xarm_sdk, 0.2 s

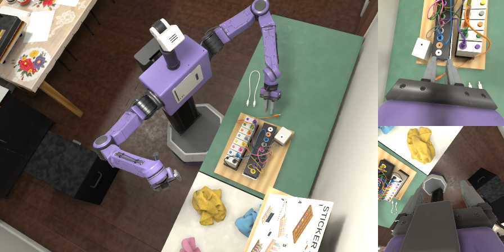R 441 -418 1208, 0 0 -100, -36 -93 0, 94. L 492 212 983, 38 -47 -80, -92 -27 -29, 25. Base. Camera 836 -377 2490, -37 15 -92, 70 70 -17
right.set_servo_cartesian([441.1, -418.5, 1208.3, -179.9, 0.0, -21.1])
right.set_gripper_position(850)
left.set_servo_cartesian([491.7, 212.4, 983.3, -160.2, -32.1, -84.7])
left.set_gripper_position(222)
base.move(0.0, 0.0, 0.0)

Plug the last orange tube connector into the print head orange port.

right.set_servo_cartesian([441.3, -419.0, 1208.0, -179.9, 0.0, -21.1])
left.set_servo_cartesian([487.3, 231.8, 965.3, -164.8, -20.6, -99.0])
